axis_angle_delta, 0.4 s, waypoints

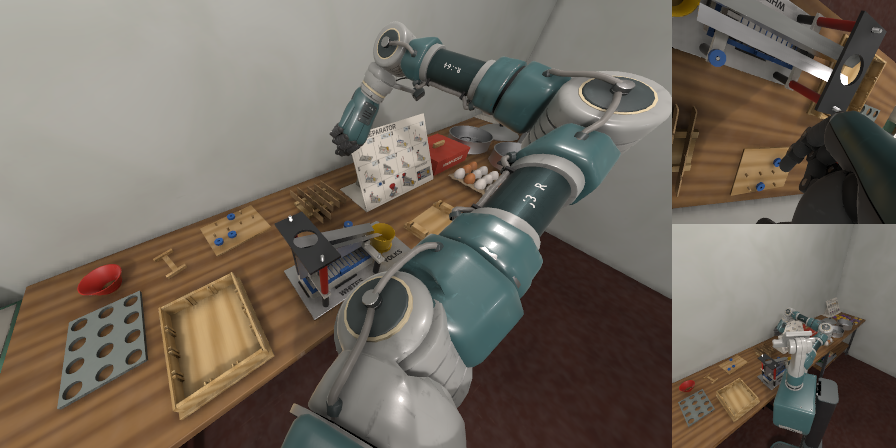R 315 -602 362, 74 -30 -61, -21 75 -62, 28, tips 15 17 125, 15 77 125, 6 43 74, -10 40 66, -21 39 59. Base. Head -65 45. Camera 84 -80 625, 30 -64 -71, -91 -42 0

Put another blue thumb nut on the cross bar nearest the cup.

position: 1.4 0.3 -0.1; rotation: -0.56 -0.16 0.82 26.2; gripper: 2.8; thumb: 0.0 0.0 0.0; index: 0.0 0.0 0.0; middle: 0.0 0.0 0.0; ring: 0.0 0.0 0.0; little: 0.1 -0.1 -0.1
base: 0.0 0.0 0.0
